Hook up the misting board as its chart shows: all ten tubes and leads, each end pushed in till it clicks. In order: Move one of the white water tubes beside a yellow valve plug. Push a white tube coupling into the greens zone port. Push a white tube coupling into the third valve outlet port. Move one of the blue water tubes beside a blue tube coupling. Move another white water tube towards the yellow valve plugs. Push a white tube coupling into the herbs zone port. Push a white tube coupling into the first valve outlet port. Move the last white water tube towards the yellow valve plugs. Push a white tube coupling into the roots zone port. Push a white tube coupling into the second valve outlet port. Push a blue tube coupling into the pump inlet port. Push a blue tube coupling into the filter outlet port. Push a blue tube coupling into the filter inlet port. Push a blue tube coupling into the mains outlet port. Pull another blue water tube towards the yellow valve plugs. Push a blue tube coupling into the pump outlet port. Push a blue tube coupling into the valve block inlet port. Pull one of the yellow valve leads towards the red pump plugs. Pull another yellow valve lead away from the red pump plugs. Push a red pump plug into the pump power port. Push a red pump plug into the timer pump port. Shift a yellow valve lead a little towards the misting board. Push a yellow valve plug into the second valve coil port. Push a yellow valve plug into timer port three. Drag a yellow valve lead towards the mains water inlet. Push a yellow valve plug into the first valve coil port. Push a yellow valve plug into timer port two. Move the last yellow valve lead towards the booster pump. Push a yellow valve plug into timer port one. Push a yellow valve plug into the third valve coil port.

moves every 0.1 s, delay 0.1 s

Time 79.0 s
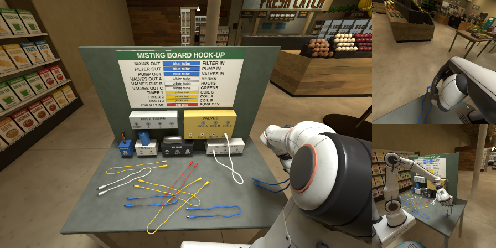C535 R632639351527593526570500429000t525556655i527574658m510564589r486561579l468559572e549532272

R480468516
R472473523
R466476528
R463477529
R472482522
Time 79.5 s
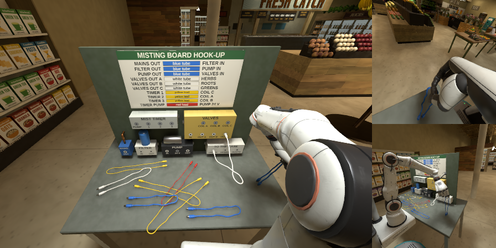C535 R618623362527592526570500429000t525556655i527574658m510564589r486561579l468559572e547532272

R487491511
hold
Rt503523487i504478485l501500500
Rt503518490i504482488m500500499r500501499l501501499
Rt502514492i503486491m500501498r500501498l500501498
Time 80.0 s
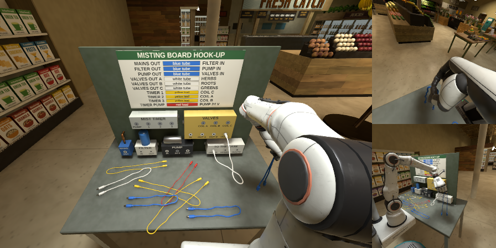C535 R613619366527593526570500429000t525556655i527574658m510564589r486561579l468560572e547532274

Rt501512493i502488492l500500499
R499500499m499500500r499500500
R490499498500497501500m500499501l501499501
R477498496499493502500m500499502r500500501
R462497494497486506500
